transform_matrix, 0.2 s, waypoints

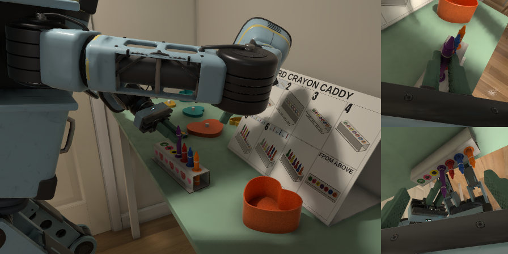R 459 -195 193, -42 20 -88, -42 -91 -1, 110. L 361 -123 109, 33 -84 -43, -93 -37 2, 13. Base. Camera -2 -818 500, 46 78 -42, 86 -52 -2
right matrix: 0.805 -0.416 -0.422 0.459 -0.364 -0.909 0.201 -0.195 -0.468 -0.008 -0.884 0.193; gripper: 0.110
left matrix: 0.170 -0.930 0.326 0.361 -0.394 -0.367 -0.842 -0.123 0.903 0.015 -0.429 0.109; gripper: 0.013
base: 0.000 0.000 0.000

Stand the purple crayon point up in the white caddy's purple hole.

right matrix: 0.804 -0.427 -0.415 0.459 -0.376 -0.904 0.203 -0.195 -0.462 -0.007 -0.887 0.192
left matrix: 0.169 -0.930 0.326 0.361 -0.394 -0.367 -0.843 -0.123 0.903 0.014 -0.429 0.106; gripper: 0.010
base: -0.001 0.000 0.000
